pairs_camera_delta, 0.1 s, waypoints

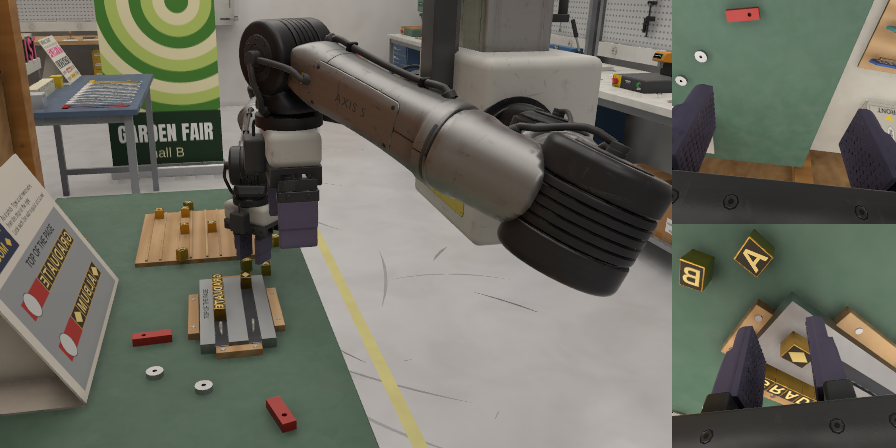R -157 56 1284, 0 94 34, 86 18 -48, 33. L -48 -6 730, 0 94 34, 19 33 -92, 94. Base. Camera 551, 0 -94 -34

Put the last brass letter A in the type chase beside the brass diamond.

R: position x=+7 y=-9 z=+28 rotation rx=+0.0 ry=+29.9 rz=+10.7 | L: position x=+0 y=+0 z=+0 | base forward=+1 left=+0 turn_left=+0.0
